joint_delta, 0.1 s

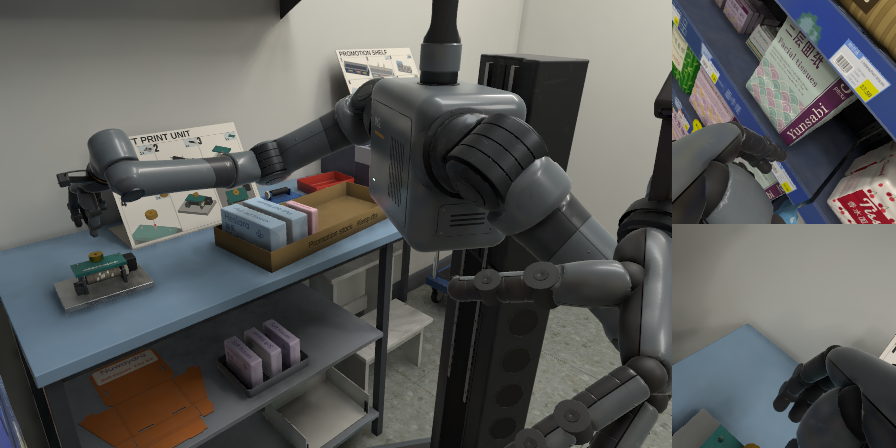R joints 50 34 -41 80 11 -97 89, 712 -251 153, 13 -8 -99, 59 -80 14, 38, tips 17 19 123, 26 73 124, 6 74 124, -13 40 66. L joints -40 23 92 129 -94 86 -102, 227 536 349, 87 -28 -40, -11 -91 41, 96, tips 17 13 122, 29 -106 124, 6 -107 125, -18 -107 121. Torso joints 659. Camera 367 745 542, -18 -90 -39, -98 19 0

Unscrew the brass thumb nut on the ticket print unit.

R552456519387534456521495t500502500i500500500m500498500r500500500 L500500500500501500500500
